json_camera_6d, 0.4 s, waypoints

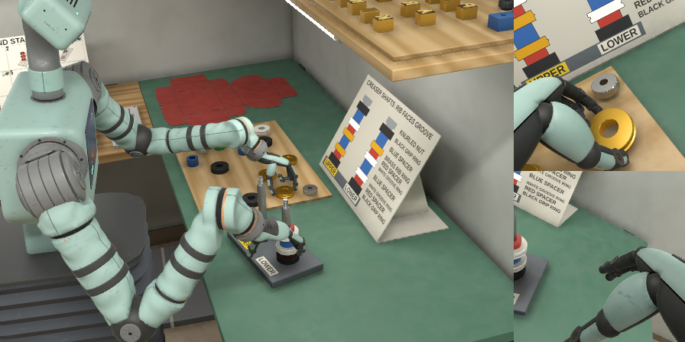R 35 161 1344, 1 65 76, 99 -12 10, 81, tips 13 -10 103, 18 89 104, 3 90 105. L 74 49 1829, 17 97 14, -94 21 -26, 33, tips 12 -8 105, 13 -70 106, 6 -37 62. Base. Camera 1765, -6 -87 -49
{"right": {"position": [0.035, 0.161, 1.344], "rotation": [-0.152, -0.748, 0.646, 0.988, -0.119, 0.095], "gripper": 0.081, "thumb": [0.013, -0.010, 0.103], "index": [0.018, 0.089, 0.104], "middle": [0.003, 0.090, 0.105]}, "left": {"position": [0.074, 0.049, 1.829], "rotation": [0.287, 0.086, -0.954, -0.942, 0.206, -0.264], "gripper": 0.033, "thumb": [0.012, -0.008, 0.105], "index": [0.013, -0.070, 0.106], "middle": [0.006, -0.037, 0.062]}, "base": [0.000, 0.000, 0.000]}

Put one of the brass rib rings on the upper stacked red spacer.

{"right": {"position": [0.035, 0.161, 1.344], "rotation": [-0.152, -0.748, 0.646, 0.988, -0.119, 0.095], "gripper": 0.081, "thumb": [0.013, -0.010, 0.103], "index": [0.018, 0.089, 0.104], "middle": [0.003, 0.090, 0.105]}, "left": {"position": [0.074, 0.043, 1.825], "rotation": [0.287, 0.087, -0.954, -0.942, 0.206, -0.264], "gripper": 0.015, "thumb": [0.013, -0.025, 0.103], "index": [0.013, -0.053, 0.104], "middle": [0.006, -0.037, 0.059]}, "base": [0.000, 0.000, 0.000]}
